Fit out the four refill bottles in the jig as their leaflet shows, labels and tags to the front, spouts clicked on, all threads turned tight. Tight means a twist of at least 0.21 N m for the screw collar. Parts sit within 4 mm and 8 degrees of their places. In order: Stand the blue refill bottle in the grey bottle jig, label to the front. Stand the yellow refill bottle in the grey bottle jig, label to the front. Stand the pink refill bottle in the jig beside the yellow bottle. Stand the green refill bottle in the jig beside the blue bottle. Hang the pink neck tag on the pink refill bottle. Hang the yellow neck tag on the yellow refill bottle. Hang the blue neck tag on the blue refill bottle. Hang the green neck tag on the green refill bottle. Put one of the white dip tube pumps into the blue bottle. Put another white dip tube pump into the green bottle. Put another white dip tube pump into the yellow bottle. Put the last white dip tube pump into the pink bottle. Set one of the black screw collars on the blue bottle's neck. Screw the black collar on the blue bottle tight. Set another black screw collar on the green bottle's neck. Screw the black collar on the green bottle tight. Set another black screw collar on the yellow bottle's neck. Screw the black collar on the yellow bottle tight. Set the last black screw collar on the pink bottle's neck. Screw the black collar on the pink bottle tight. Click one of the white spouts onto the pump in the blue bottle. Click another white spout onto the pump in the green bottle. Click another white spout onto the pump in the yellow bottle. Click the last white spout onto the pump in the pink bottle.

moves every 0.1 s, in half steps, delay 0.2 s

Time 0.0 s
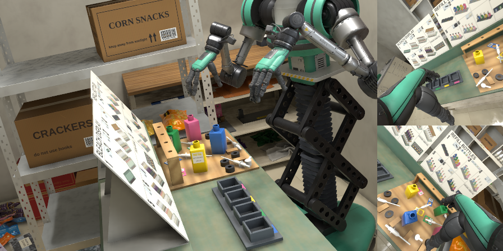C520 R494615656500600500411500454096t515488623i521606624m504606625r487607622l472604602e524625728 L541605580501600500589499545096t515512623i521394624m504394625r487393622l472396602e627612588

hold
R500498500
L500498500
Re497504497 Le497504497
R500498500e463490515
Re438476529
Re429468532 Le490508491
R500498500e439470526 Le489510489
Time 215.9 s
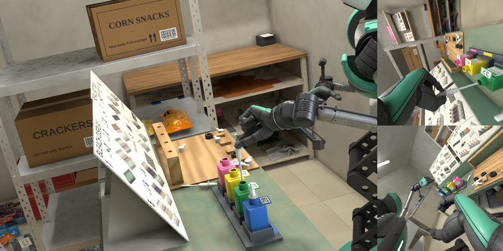C520 R595631614529501404404500471051t515514624i524580626m506580625r490540566l479539560e687648654 L510618523413548510491504401002t515467624i516445625m507455563r490457556l478459551e626614483

L500568500e514490499
L501566502e511472489
L503560501e508470488
L502550499e502482493
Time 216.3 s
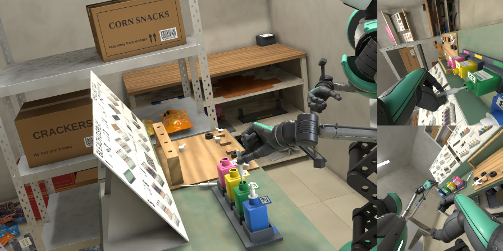C520 R595631614529501404404500471051t515514624i524580626m506580625r490540566l479539560e687648654 L510630523413548510491505401002t515467624i516445625m507455563r490457556l478459551e629616484

L501540497e501494497
L500534500t504482494i503516494
L500524500
L500516500
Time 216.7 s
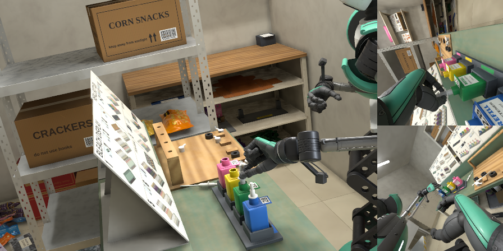C520 R596631614529501404404500471051t515514624i524580626m506580625r490540566l479539560e687648654 L510641523413548510491505401002t515467624i517445626m507455563r490457556l478459551e630612483

hold
hold
hold
hold
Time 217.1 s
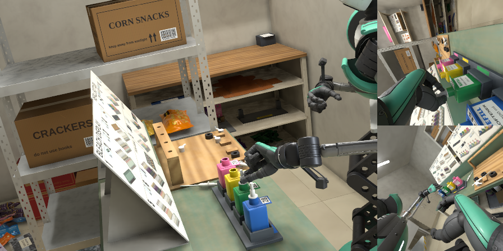C520 R596631614529501404404500471051t515514624i524580626m506580625r490540566l479539560e687648654 L510643523413548510491505401002t516467624i518445626m507455563r490457556l478459551e630613483

L500502500t501491498i500509497
L500504500t500499500i500501500
L500502500t500501500i500499500
L500500500t501501500i501498500
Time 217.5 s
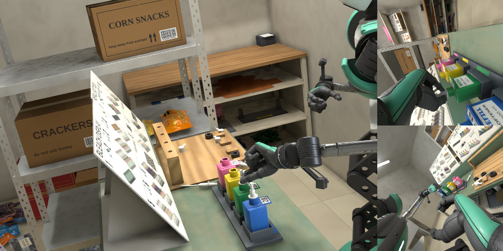C520 R596631614529501404404500471051t515514624i524580626m506580625r490540566l479539560e687648654 L510643523413548510491505401003t515467624i517445626m507455563r490457556l478459551e630613483

L504496500t501502500
L510490498t501503500i500498500e509484496
L520476492499500496500t500508499i499490499m500501504r500502504l500501502e516466492
L525462488499502492500t500512500i498485499m500501506r500501503l500502505e515458490
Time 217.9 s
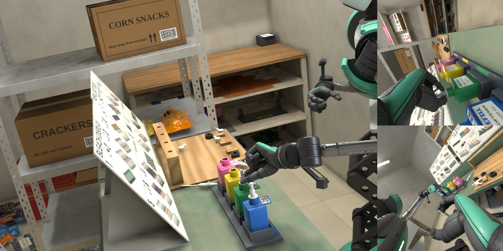C520 R595631614529501404404500471051t515514624i524580626m506580625r490540566l479539560e687648654 L510643523413548510491505401006t515470625i518442626m507455563r490457556l478459551e630613483

L522446491498504484500t500508500r500502507l500501504e503454486
L512438497497504475500t500503500i498493500m499500506
L489444521496506467500m499500505r500500504l500500502
L468454549494508464500m500500505r500500502
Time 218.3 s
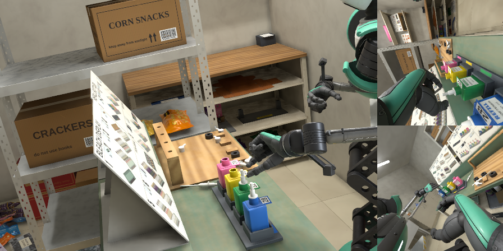C520 R596631614529501404404500471051t515514624i524580626m506580625r490540566l479539560e687648654 L515634521417555511490504401023t515480624i516428625m507456569r490459561l478460555e633605481

L447472579493508462500m500500502r500500502
L438486598493506462500m500500501l501500502
L432500606494506464500r500500502
L434512606492506464500
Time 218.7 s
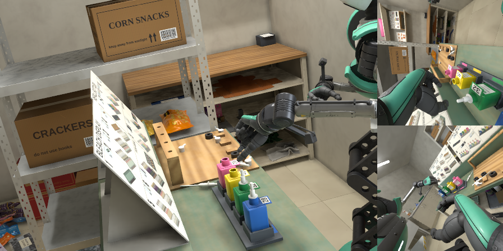C520 R596631614529501404404500471051t515514624i524580626m506580625r490540566l479539560e687648654 L509627532434575512486503401022t515479624i515427626m506456574r490459565l478460557e616593476

L438532598492506464500l500501501
L441550590492506464500
L445572580490506463500
L448584576490508463500
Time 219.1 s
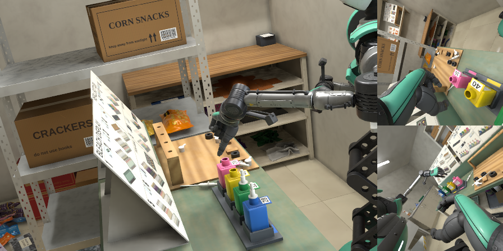C520 R595631614529501404404500471051t515514624i524580626m506580625r490540566l479539560e687648654 L496632552457589510482502402022t515479624i515427626m506456574r490459566l479461559e585585480

L450594574490508465500e384502604
L451594571490506465500e397514616
L454584563490506470500
L463574553490506474500
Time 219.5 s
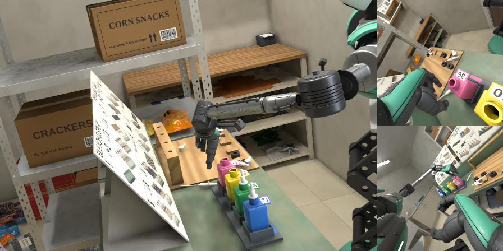C520 R595631614529501404404500471051t515514624i524580626m506580625r490540566l479539560e687648654 L487649567482598506477502403022t515479624i515427626m506456574r490459566l479461559e559584498

L472554539493504483500
L482536526496502489500
L491516510
L497504503
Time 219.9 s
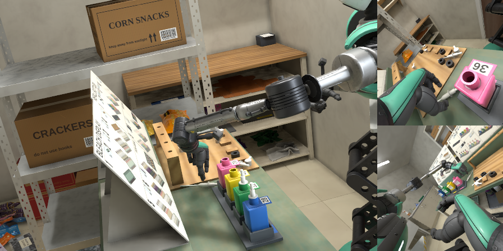C520 R595631614529501404404500471051t515514624i524580626m506580625r490540566l479539560e687648654 L480663578500600501474501404022t515479624i515427626m506456574r490459566l478461559e543592524

hold
hold
L497520499t500496500i500505500
L498540501
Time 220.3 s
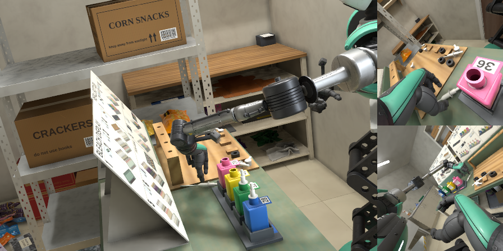C520 R596631614529501404404500471051t515514624i524580626m506580625r490540566l479539560e687648654 L480663578501600500474500404022t515479624i515427626m506456574r490459566l478461559e543593525

L500546500t500496500i500505500
L500536500t500497500i500506500
L500520500t500497500i500506500
Lt499497500i500506500
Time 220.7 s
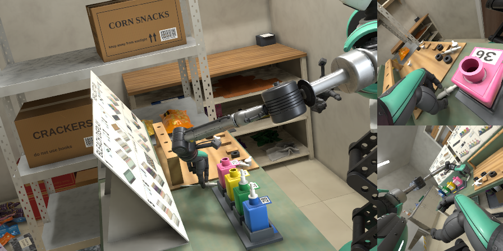C520 R595631614529501404404500471051t515514624i524580626m506580625r490540566l479539560e687648654 L479670578501600500474501404016t516475624i515432626m506456574r490459566l478461559e543596528

Lt499496500i500506500
Li500506500
L499500498t500496500i501506500
Lt500496500i501506500
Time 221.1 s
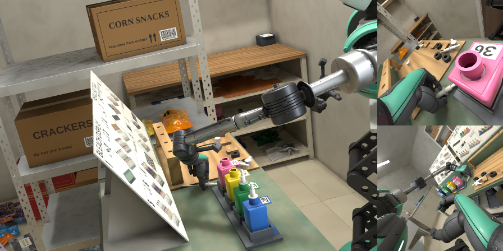C520 R595631614529501404404500471051t515514624i524580626m506580625r490540566l479539560e687648654 L479672579501600500474501404008t515471624i516439626m506456574r490459566l478461559e543598529

Lt500496500i501506499
Lt500497499
Lt501490497i502511496m500500498r500500497l500499498
Lt502483494i503516493m500500497l501500497
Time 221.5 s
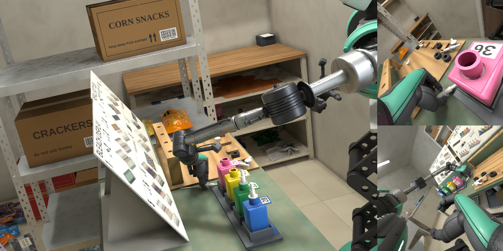C520 R595631614529501404404500471051t515514624i524580626m506580625r490540566l479539560e687648654 L479672578501600500474500404004t515470625i516444626m506456574r490459566l478461559e543598529

Lt502482494i503516493m500500497l501499497
L502496499t501482494i502517493m500500497r500500497l501499498
L503492501m500500497l501499498
L510484503m500500497r500500497l500500498
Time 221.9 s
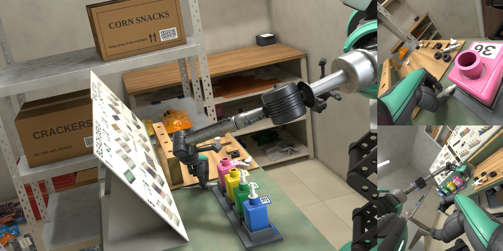C520 R595631614529501404404500471051t515514624i524580626m506580625r490540566l479539560e687648654 L479672578501600500474500404002t516468624i518445626m506456571r490459563l479460556e543598529

L521476505t502483495i503518493m500500497r500500497l500500498e506474467
L537468513500496500500e509464453
L550466530499492498500m500500497r500499497l500499498
L551466553499482496500
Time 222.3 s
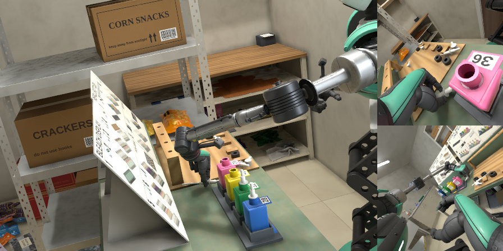C520 R595631614529501404404500471051t515514624i524580626m506580625r490540566l479539560e687648654 L483668580500600500475500403003t514469624i516445626m506456567r490459560l479460554e544593522

L540472574500470494500t503482494i503517493m500500497r499499498l500499498
L518480594502460493500
L496488603501454491500m500499498r499499498l500499499e481484544
L472500593501456491500e477490563
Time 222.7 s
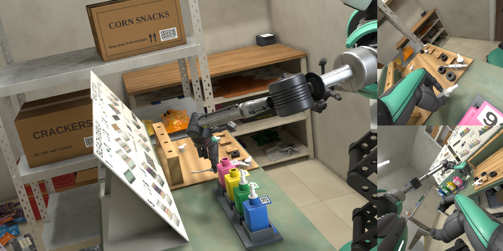C520 R596631614529501404404500471051t515514624i524580626m506580625r490540566l479539560e687648654 L491662593504600500493500400003t515469624i516446626m506456564r490458557l478459552e545589519

L453508570500464494500
L443520540501476497500
L443528514502488499500
L452530498
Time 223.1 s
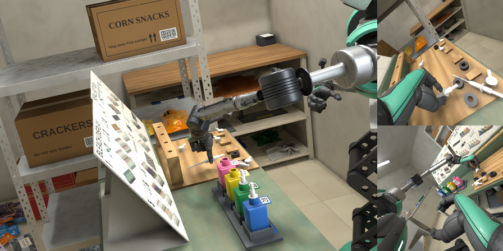C520 R595631614529501404404500471051t515514624i524580626m506580625r490540566l479539560e687648654 L485663608509600501517499401003t515469624i516446626m506455563r490458556l478458551e541588529

L470528495
L486520497
L496512500
L500506500
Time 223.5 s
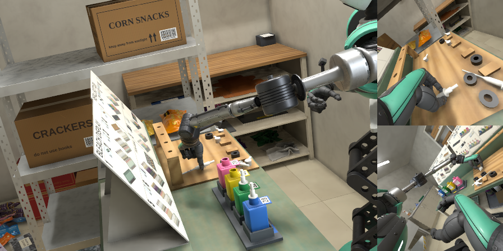C520 R595631614529501404404500471051t515514624i524580626m506580625r490540566l479539560e687648654 L477669608509600502520500402003t515469624i516446626m506455563r490458556l478458551e540594539

hold
hold
hold
Lt502491498i502509497
L500500500t501500500i500501500
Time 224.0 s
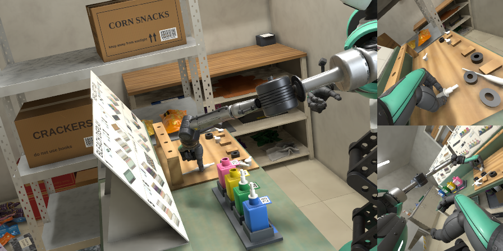C520 R595631614529501404404500471051t515514624i524580626m506580625r490540566l479539560e687648654 L476670608509600502520500402003t515469624i516446626m506455563r490458556l478458551e540596540

Lt500501500i500499500
L500498500t500501500i500499500
L502494499t500502499i500498499
L504488500t500502500i500497500
L516484502499498503500t500508500i498487499m500501504r500500503l501502502
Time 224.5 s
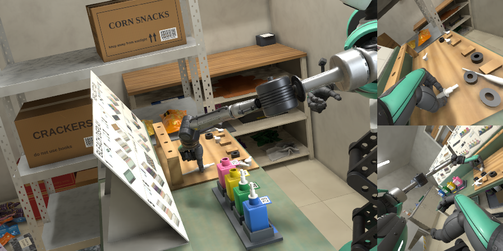C520 R595631614529501404404500471051t515514624i524580626m506580625r490540566l479539560e687648654 L476669608509600502520500402007t515471624i516443626m506455563r490458556l478458551e540595539

L530482505498500505500t500511500i498484500r500501504l500501503
L544482508498500505500t500508500i499488500m500501508r501503504l501502506e504462460
L551484510498500505500t500502500m500500505r500501505l500501504e506458461
L547488509500500504500t500498500m500499504
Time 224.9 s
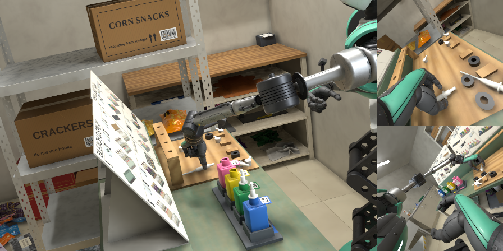C520 R595631614529501404404500471051t515514624i524580626m506580625r490540566l479539560e687648654 L482666609506600501520500402023t515481624i515429626m506456567r490459560l478460554e540590533

L535492508m500500502r500500504l500500502
L519496503501500502500m500500502r500500502
Lm500500502r500500502
L500500500m500500502r500500502l500500501
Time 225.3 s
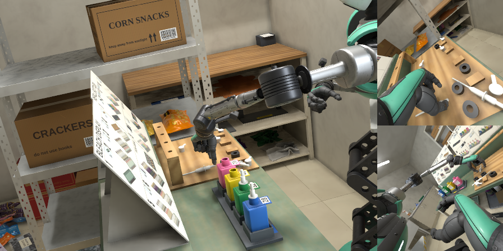C520 R595631614529501404404500471051t515514624i524580626m506580625r490540566l479539560e687648654 L489665610503600500520500402022t515479624i515428626m506456572r490460564l478460558e541586528

hold
hold
L503500501497500510500m500500501l501500501
L504500500495500519500
L507500502492500529500l501501501
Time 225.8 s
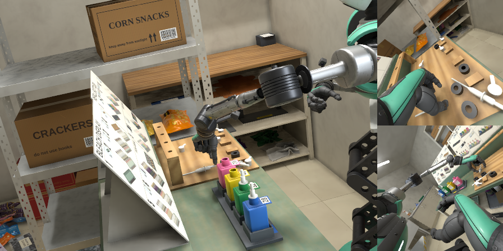C520 R595631614529501404404500471051t515514624i524580626m506580625r490540566l479539560e687648654 L489665610503600500520500402022t515479624i515428626m506456574r490460566l478460559e541586528

L507500502492500535500
L508500503493500537500
L509502501492502533500e502426533
L511502500493502526500e503450525
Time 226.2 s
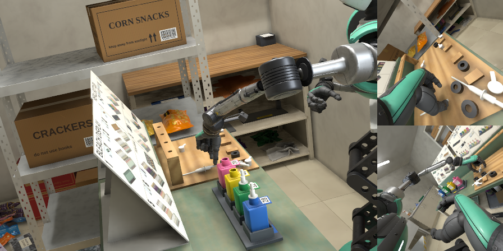C520 R595631614529501404404500471051t515514624i524580626m506580625r490540566l479539560e687648654 L489665610481598495521499402022t515479624i515428626m506456574r490460566l479461560e542575529

L512504502495502521500e503492497
L507502502495500521500
L504502500496500523500
L502500499496500523500
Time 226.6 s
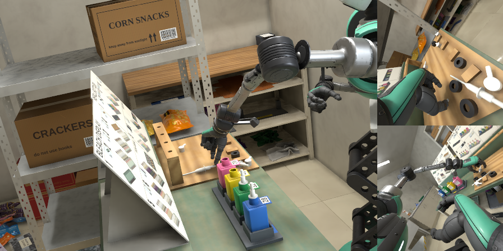C520 R595631614529501404404500471051t515514624i524580626m506580625r490540566l479539560e687648654 L489665610465593491521498402022t515479624i515428626m506456574r490460566l479461560e542570532

L501500502497500525500e505552468
L501500502495500526500
L504504499493500526500e505548481
L504502500492500540500
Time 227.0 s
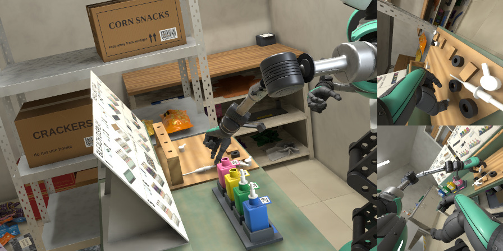C520 R595631614529501404404500471051t515514624i524580626m506580625r490540566l479539560e687648654 L489665610451586488521499402022t515479624i515428626m506456574r490460566l479461560e543579525

L509506501491500553500
L510506503492500550500
L505504502493500537500
hold
